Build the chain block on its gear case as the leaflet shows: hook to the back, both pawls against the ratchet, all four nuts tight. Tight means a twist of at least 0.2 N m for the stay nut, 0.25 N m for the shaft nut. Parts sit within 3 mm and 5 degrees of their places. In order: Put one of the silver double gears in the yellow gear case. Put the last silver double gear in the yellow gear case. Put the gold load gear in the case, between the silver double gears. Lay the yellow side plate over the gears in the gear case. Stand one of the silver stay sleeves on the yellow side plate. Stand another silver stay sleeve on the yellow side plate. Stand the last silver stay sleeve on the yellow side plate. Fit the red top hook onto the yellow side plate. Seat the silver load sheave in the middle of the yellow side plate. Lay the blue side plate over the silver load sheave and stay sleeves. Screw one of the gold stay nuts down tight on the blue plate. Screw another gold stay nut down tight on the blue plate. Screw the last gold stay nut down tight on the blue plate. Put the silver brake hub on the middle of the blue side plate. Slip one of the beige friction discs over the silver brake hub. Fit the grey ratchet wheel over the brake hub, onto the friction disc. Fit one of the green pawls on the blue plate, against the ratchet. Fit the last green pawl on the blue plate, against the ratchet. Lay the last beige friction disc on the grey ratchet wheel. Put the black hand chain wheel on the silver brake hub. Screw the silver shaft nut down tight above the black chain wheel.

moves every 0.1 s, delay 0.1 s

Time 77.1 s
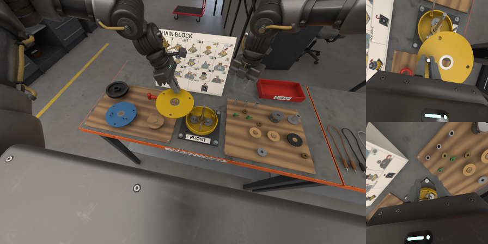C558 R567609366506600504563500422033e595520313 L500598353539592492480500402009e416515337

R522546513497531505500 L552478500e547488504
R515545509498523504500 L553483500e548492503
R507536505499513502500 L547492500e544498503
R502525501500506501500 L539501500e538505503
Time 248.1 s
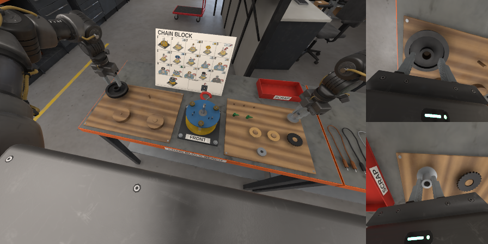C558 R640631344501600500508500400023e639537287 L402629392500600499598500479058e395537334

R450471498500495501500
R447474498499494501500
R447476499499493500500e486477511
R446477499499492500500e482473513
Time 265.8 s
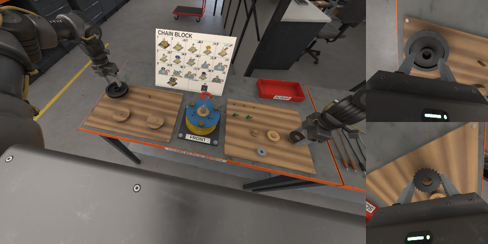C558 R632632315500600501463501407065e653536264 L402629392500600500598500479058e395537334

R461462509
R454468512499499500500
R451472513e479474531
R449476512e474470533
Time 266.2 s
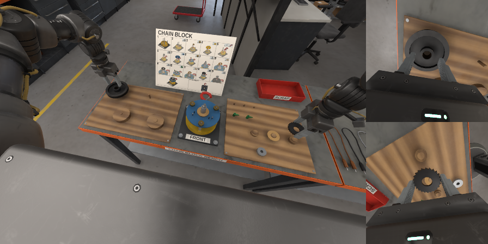C558 R617617318500600501463501407065e648527272 L402629392500600500598500479058e395537334

R448478512e472473533
R446480512e471481533
R446481513e468483533
R446483513e467485532
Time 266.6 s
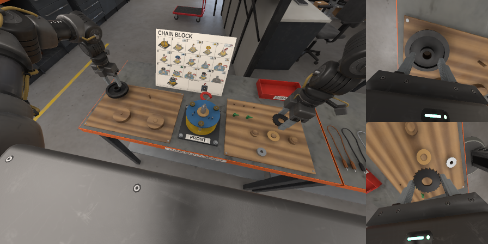C558 R599610322500600500463501407065e639520282 L402629392500600500598500479058e395538334

R446484513e463486532
R446486513e461488531
R445487513e456482528
R445489513e452479525
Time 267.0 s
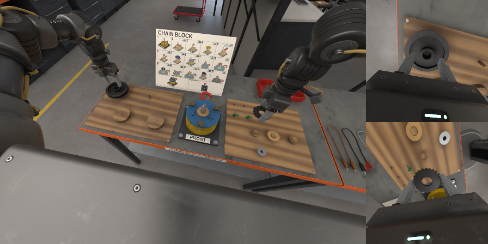C558 R577604327500600500463500407065e624514295 L402629392500600500598500479058e395537334

R445490513e451483524
R445491513e453491523
R445492513e452495521
R445495513e451498519
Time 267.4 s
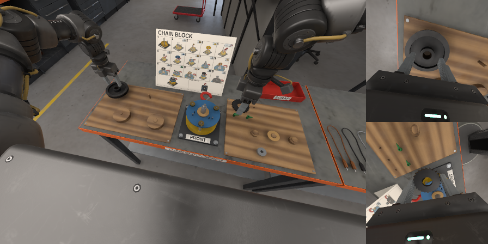C558 R552600333500600500463500407065e600508307 L402629392500600500598500479058e395538334

R445498513e450501518
R448503512e452505516
R453508511e455508514
R468516507
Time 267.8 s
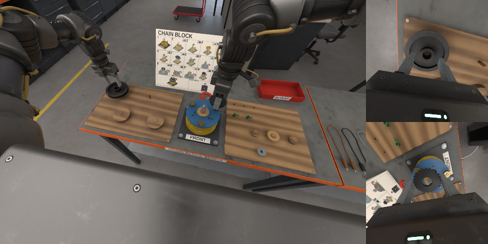C558 R533599337500600500463500407065e585508312 L402629392500600500598500479058e395538334

R482521504
R494523502
R499519501
R501512499
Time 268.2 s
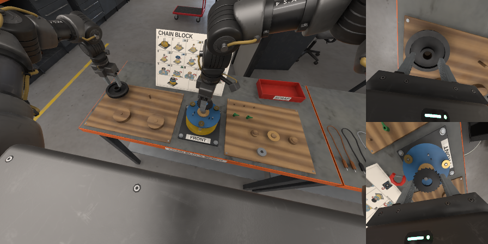C558 R524607339500600500463500407065e576514316 L402629392500600499598500479058e395538334

R500504499
hold
hold
hold
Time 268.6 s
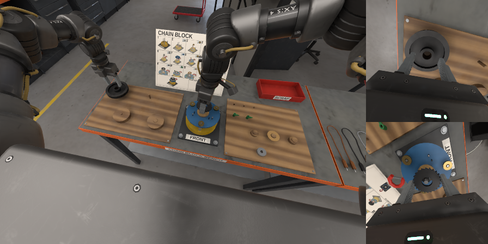C558 R524610339500600500463500407065e576516316 L402629392500600500598500479058e395538334

R501503501500501500500
R502507501
R501510501
R501511500
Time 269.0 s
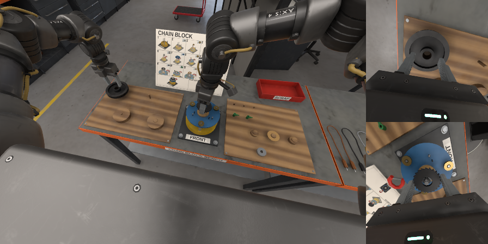C558 R524612340500600500462500407065e576517317 L402629392500600500598500479058e395538334

R500514500
R500517500
R500516500
R500513500
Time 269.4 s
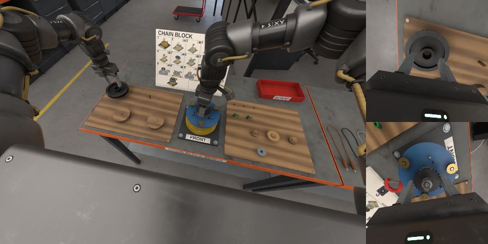C558 R524619340500600500462500407065e575523318 L402629392500600500598500479058e395538334

hold
hold
R501499499
hold
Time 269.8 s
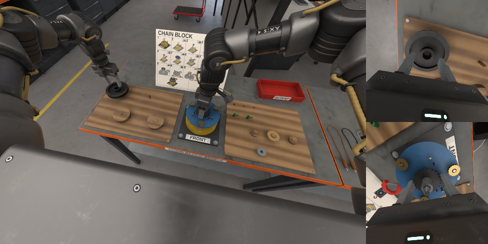C558 R524621340500600500462500407065e575524319 L402629392500600499598500479058e395538334

R500500500
R500500500500500500511
hold
hold
hold
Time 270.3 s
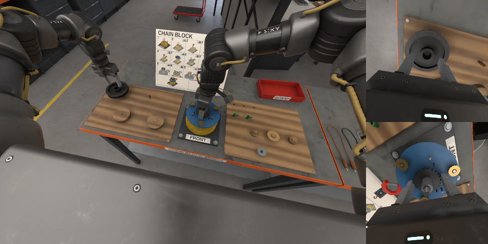C558 R524621340500600500462500407076e575524319 L402629392500600499598500479058e395538334

R501495500
R501486500
R505476501500499500500e504480494
R510468502500498500500e509474491
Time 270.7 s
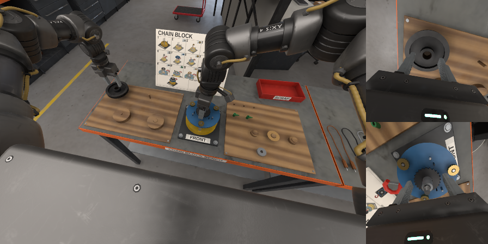C558 R525617340500600500462500407076e576520318 L402629391500600499598500479058e395538334

R519471504500497500482
R530482506500497500500
R539498508500496500460
R545512509500495500460
